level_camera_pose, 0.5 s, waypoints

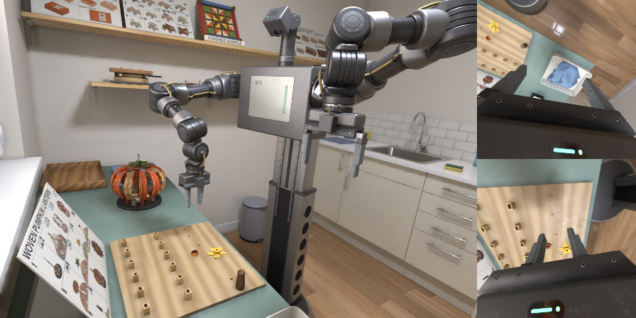R -141 441 968, 0 100 1, 75 0 66, 42. L 217 156 597, 0 100 0, 70 0 -71, 110. Base. Camera 598, 2 25 97, 100 -7 0
R465610492500600501575500566042 L554539399500600500570500429110 B500500500

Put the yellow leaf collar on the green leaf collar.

R491625467500600500570500571042
